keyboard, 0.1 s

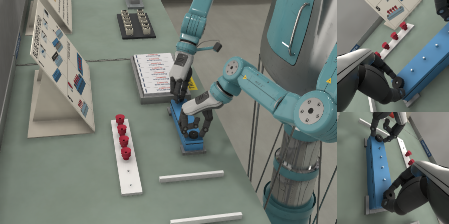R 58 747 1248, 0 100 0, -47 0 -88, 11, tips 16 29 124, 16 65 125, 6 45 62. L 93 748 1059, 0 100 0, 100 0 8, 15, tips 16 -26 124, 15 -69 125, 6 -43 69. Base. Camera 805, 2 54 84, 100 -3 0

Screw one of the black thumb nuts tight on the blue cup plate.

R> x11 L> x15 thumb -2 -5 -2 index 0 5 -2
